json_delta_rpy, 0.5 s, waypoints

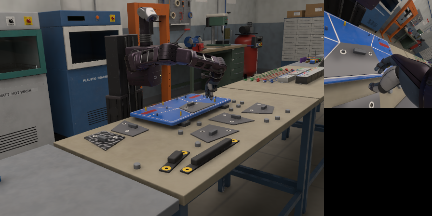R 456 -64 99, 0 0 -100, -57 82 0, 34, tips 13 16 105, 20 62 105, 5 63 105, -8 34 55, -18 33 50. Base. Camera 914 -1568 468, -43 87 -26, 90 43 -3

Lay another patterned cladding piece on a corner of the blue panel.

{"arm": {"position": {"x": 88.3, "y": -14.5, "z": -8.9}, "rotation": {"roll": -0.2, "pitch": 0.1, "yaw": -32.7}, "thumb": {"thumb_x": 0.3, "thumb_y": -0.6, "thumb_z": -0.1}, "index": {"index_x": 0.1, "index_y": 0.4, "index_z": -0.3}, "middle": {"middle_x": 0.0, "middle_y": 0.4, "middle_z": -0.1}, "ring": {"ring_x": 0.0, "ring_y": 0.2, "ring_z": 0.0}, "little": {"little_x": 0.6, "little_y": 0.1, "little_z": -0.6}}, "base": {"forward": -0.4, "left": 0.2, "turn_left": 0.0}}
